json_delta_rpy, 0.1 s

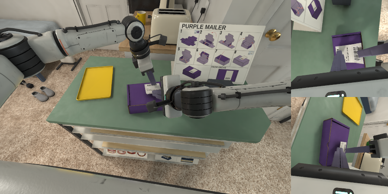R 472 9 116, 63 35 -70, 68 18 71, 0. L 553 26 103, 11 -29 -95, -96 -28 -3, 0. Base. Head 8 52. Camera 144 10 504, 61 8 -79, 13 -99 0

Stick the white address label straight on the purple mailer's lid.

{"right": {"position": {"x": -0.8, "y": -0.4, "z": -4.2}}, "left": {"position": {"x": 0.5, "y": 0.0, "z": -5.5}, "grip": 0.01}}
